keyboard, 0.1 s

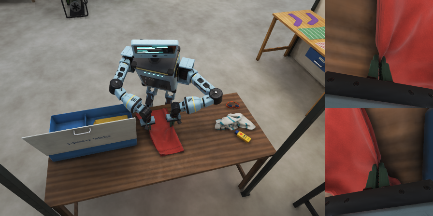R -68 1423 1021, 11 99 2, -96 11 -24, 3. L 112 1426 1064, -10 100 -3, -97 -10 -24, 4. Base. Camera 1488, 2 75 66, 100 -3 0

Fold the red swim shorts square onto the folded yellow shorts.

R> r10 x2 L> r10 x3
